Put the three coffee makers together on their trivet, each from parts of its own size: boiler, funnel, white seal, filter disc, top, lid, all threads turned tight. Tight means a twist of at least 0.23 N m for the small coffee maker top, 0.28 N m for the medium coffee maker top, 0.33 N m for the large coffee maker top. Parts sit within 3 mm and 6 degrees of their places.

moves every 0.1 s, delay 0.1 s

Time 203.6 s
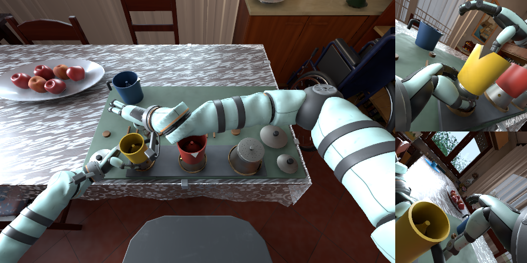C559 R454604318460589523423454544080t513473593i518606593m503607594e563569305 L455628304598521500500500400052t513493605i518430606m503427605e390604213 E500549

R500499466t500498499e495512496
R490499468t500498499e485511496
R482499472e476510496
R475499478e470507496
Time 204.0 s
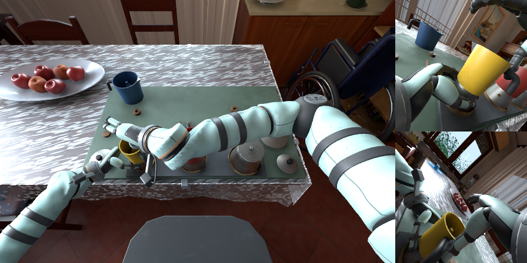C559 R452605304461589522423455544080t511472593i518606593m503607594e561574303 L455628304598521500500500400052t513493605i518430606m503427605e390604214 E500549

R471499486e468504495
R469499495e468500495
R469499503e470496496
R472498513e475493497
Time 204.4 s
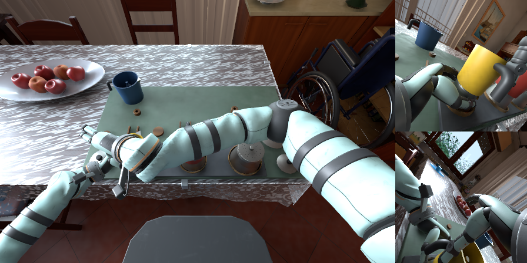C559 R439605300461589522422455544080t512471592i518606593m503607594e548575301 L455628305598521500500500400052t513493605i518430606m503427605e390604214 E500549

R476498521t501501500e480491498
R484498527e487489500
R492498532t501501500e495489502
R502498533e502490504
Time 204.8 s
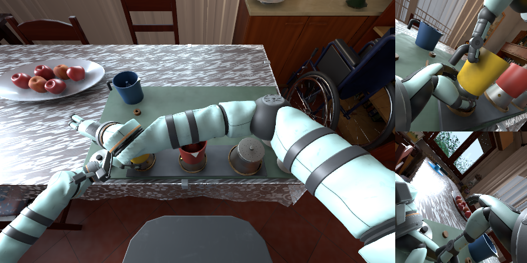C559 R430605310461590522422455544080t513471592i518606593m503607594e539571301 L455628305598521500500500400052t513493605i518430606m503427605e390604214 E500549

R511498531t500502501e510491506
R519498527e517493507
R525499522t499502501e523495507
R531499513e528498506
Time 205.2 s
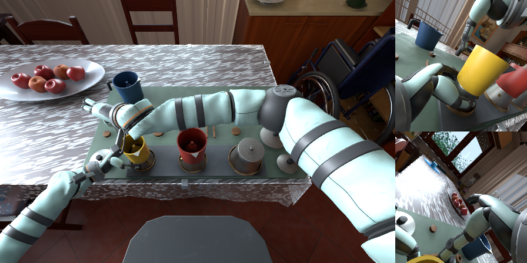C559 R435605323461589522423455544080t514473592i518606593m503607594e543567303 L455628305598521500500500400052t513493605i518430606m503427605e390604214 E500549

R534499504t498500500e532500505
R533499494t498498499e532502503
R531499486t498497498e530505501
R526499478t498497498e525507499
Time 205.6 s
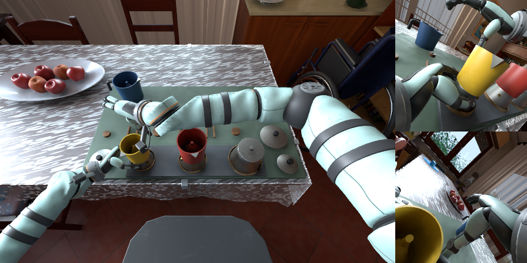C559 R449605323461589523423454544080t513474593i518606593m503607594e557568305 L455628304598521500500500400052t513493605i518430606m503427605e390604214 E500549

R520499472t499497497e518509497
R510498468t499497498e507510496
R501499466t500497498e497511496
R492499467t501497498e487512496
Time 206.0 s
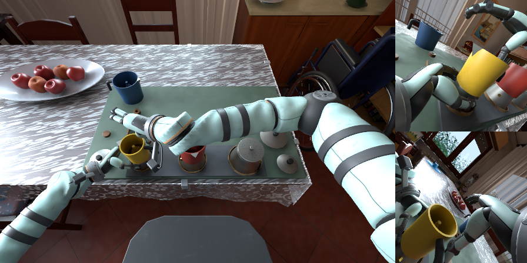C559 R455605313460589523423454544080t511472591i518606593m503607594e564572304 L455628304598521500500500400052t513493605i518430606m503427605e390604213 E500549

R484499470t500497498e479511496
R477499477t501498498e472508496
R472499484e468505495
R469499493t504500499e468501495
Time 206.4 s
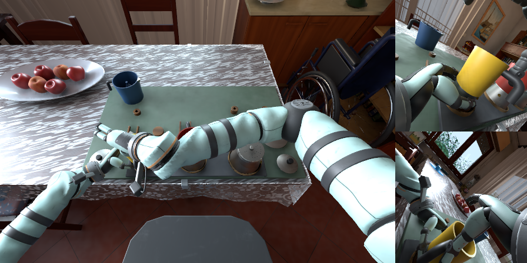C559 R447605300461589522422455544080t510469589i518606593m503607594e556576302 L455628304598521500500500400052t513493605i518430606m503427605e390604214 E500549

R468499501t502500499e469497495
R471499511e474493497
R475498519e479491498
R482498526e486490500
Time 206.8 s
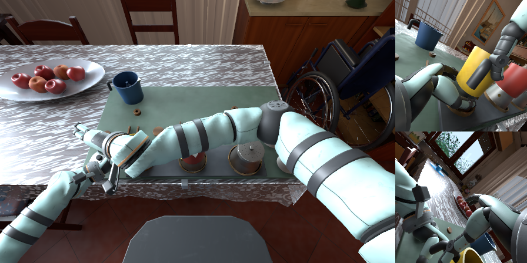C559 R434606303461590522422456544080t512469588i518606593m503607594e543575300 L455628305598521500500500400052t513493605i518430606m503427605e390604214 E500549

R490498531e493489502
R500498532e501489504
R507498531t500501500e507490505
R511498524t499501500e510494505
